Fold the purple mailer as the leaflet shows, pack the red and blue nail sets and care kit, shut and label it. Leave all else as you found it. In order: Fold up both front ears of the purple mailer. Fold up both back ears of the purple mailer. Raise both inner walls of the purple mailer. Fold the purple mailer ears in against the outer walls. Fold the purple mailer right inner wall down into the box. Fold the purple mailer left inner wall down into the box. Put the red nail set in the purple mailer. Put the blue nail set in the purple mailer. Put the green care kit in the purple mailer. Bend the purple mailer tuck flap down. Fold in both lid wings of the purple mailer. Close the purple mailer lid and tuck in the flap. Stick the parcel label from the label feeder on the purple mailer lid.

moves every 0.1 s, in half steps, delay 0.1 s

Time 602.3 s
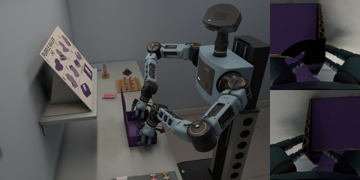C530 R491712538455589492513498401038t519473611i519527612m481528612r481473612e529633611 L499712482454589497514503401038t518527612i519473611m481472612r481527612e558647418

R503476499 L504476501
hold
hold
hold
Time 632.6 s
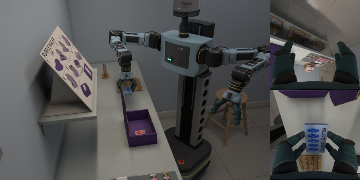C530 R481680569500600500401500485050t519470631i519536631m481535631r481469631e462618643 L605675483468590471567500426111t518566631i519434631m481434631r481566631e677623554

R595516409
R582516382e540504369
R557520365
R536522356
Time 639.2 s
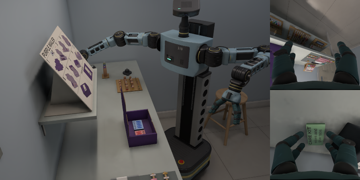C530 R391710661489599496535500406056t519464631i519537631m481537631r481463631e468631679 L605674484468590471567500426111t518566631i519434631m481434631r481566631e677623553

Rt500505500i500495500m500495500r500505500
Rt500505500i500495500m500495500r500505500
Rt500500501i500495500m500495500r500505500
Rt500499500i500499500m500500499r500501500
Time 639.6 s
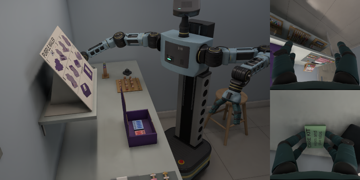C530 R391713661489599496535500406047t519469631i519533631m481532631r481469631e468632678 L605675484468590471567500426111t518566631i519434631m481434631r481566631e677623553

Rt500504499i500493499m500493499r500506499
Rt500509498i500487497m500487497r500513497
Rt500513497i500482496m500482496r500518495
Rt500511498r500517496
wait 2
R502470504
R507438504500498500500
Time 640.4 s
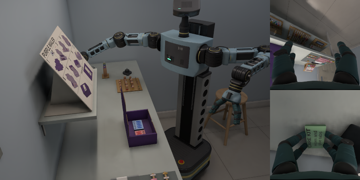C530 R391713661489599496535500406044t519471630i519531631m481531631r481471631e468632678 L605675484468590471567500426111t518566631i519434631m481434631r481566631e677623553

R517410504500492500500
R534400503500480500500
R572404496500462500500
R608412484500444500500
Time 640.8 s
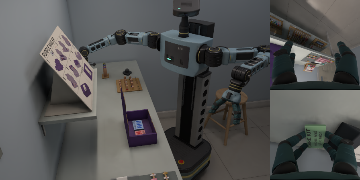C530 R393701662489599495539500408044t519471630i519531631m481531631r481471631e471629685 L605674484468590471567500426111t518566631i519434631m481434631r481566631e677623554

R629426460500430500500
R635440433500422500500e562514562
R629456408501418498500e539512535
R624468390499418497500e517508514
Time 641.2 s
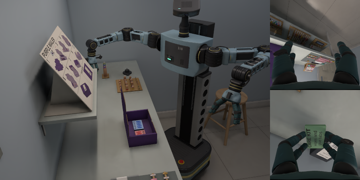C530 R412688656490599492569501427044t519471631i519531631m481531631r481471631e483629700 L605674484468590471567500426111t518566631i519434631m481434631r481566631e677623553

R616476380499418497500e497500498
R612482372499420497500
R610488368499418497500
R608490367499418497500
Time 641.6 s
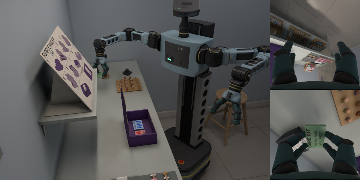C530 R432683636494599489594502467044t519471631i519531631m481531631r481471631e484629701 L605674484468590471567500426111t518566631i519434631m481434631r481566631e677623553

R609492366499418497500
R606492366499418497500e442474424
R607494365499418497500e437466409
R608492367499420497500
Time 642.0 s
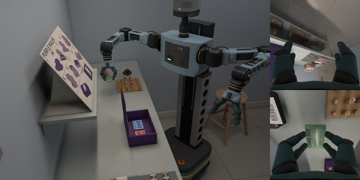C530 R450682614500599489599501514044t519471631i519531631m481531631r481471631e476626692 L605674484468590471567500426111t518566631i519434631m481434631r481566631e677623553

R610490368499420497500
R607488376499424497500
R578492413498444496500
R544494455
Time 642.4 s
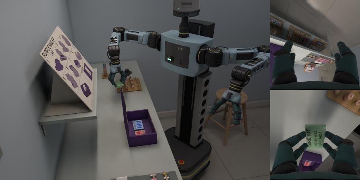C530 R467680592506599491583500556044t519471631i519531631m481531631r481471631e466620673 L605675484468590471567500426111t518566631i519434631m481434631r481566631e677623553

R516498487
hold
hold
hold
